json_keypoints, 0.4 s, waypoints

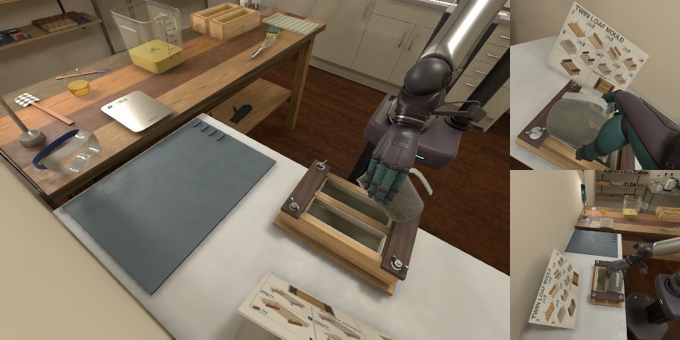R 466 22 185, 1 12 -99, 100 8 2, 84, tips 18 -3 125, 21 97 126, 3 96 126, -13 95 121, -28 91 108. Base. Camera 946 -46 625, -55 -35 -76, -59 81 5
{"arm": {"points": [464.2, 8.2, 304.1, 413.6, 18.4, 183.9, 517.5, 26.4, 186.0], "thumb": [18.1, -2.9, 125.2], "index": [21.0, 96.7, 125.9], "middle": [3.4, 96.0, 125.7], "ring": [-13.0, 95.3, 121.3], "little": [-27.7, 91.2, 108.2]}, "base": [0.0, 0.0, 0.000]}

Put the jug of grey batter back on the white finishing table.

{"arm": {"points": [469.2, 7.3, 333.8, 426.1, 14.3, 213.4, 515.3, 21.2, 215.1], "thumb": [17.5, 45.3, 122.7], "index": [20.1, 70.3, 126.5], "middle": [4.4, 76.2, 123.9], "ring": [-12.3, 88.8, 121.7], "little": [-27.3, 90.5, 108.3]}, "base": [0.1, -0.1, -0.001]}
